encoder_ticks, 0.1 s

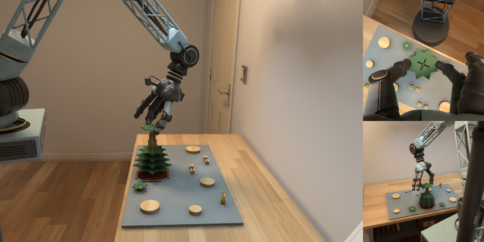R joints 28 29 29 110 -16 72 -86, 548 -66 210, -43 -4 -90, -9 100 0, 59, tips 0 -43 176, 30 105 170, 0 40 178, -30 105 171. Torso joints 553. Camera 265 -1040 529, 36 89 -29, 93 -37 3
2365,2377,2373,3298,1864,2862,1073,59,0,-43,176,30,105,170,0,40,178,-30,105,171,553

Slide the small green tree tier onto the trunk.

2365,2377,2372,3300,1865,2857,1075,45,0,-40,175,30,106,170,0,33,177,-30,106,171,553
